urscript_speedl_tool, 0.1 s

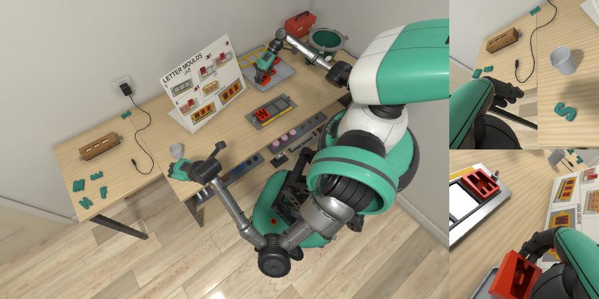R 198 837 894, 1 100 0, -72 1 -69, 54, tips 15 11 125, 24 80 125, 7 81 125, -10 42 56, -22 42 51. L -136 742 300, 0 100 0, 86 0 -51, 96, tips 15 12 123, 21 -106 124, 4 -106 125, -13 -107 122, -28 -104 102. Base. Camera 1713, -1 88 48, 100 1 0

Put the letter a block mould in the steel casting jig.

speedl(in_tool([0.119, 0.109, -0.007, 0.01, -0.01, -1.38]), a=5) # right
rq_move(150) # right
set_thumb([0.000, 0.000, 0.000]) # right
set_index([0.000, 0.000, 0.000]) # right
set_middle([0.000, 0.000, 0.000]) # right
set_ring([0.000, 0.000, 0.000]) # right
set_little([0.000, 0.000, 0.000]) # right
speedl(in_tool([0.000, 0.000, 0.000, 0.00, 0.00, 0.00]), a=5) # left
rq_move(0) # left
set_thumb([0.000, 0.000, 0.000]) # left
set_index([0.000, 0.000, 0.000]) # left
set_middle([0.000, 0.000, 0.000]) # left
set_ring([0.000, 0.000, 0.000]) # left
set_little([0.000, 0.000, 0.000]) # left
set_base([0.000, 0.000, 0.00])
